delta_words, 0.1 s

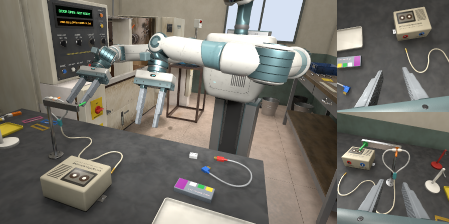R -333 279 784, -27 56 -78, -95 -1 32, 48. L -56 295 656, -15 91 -39, -94 0 35, 51. Base. Camera 442, 2 36 93, 100 -5 0

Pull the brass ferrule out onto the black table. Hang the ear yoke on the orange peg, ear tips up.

R right 1 up 3 away 5 tipaway 0 L right 0 B500500500
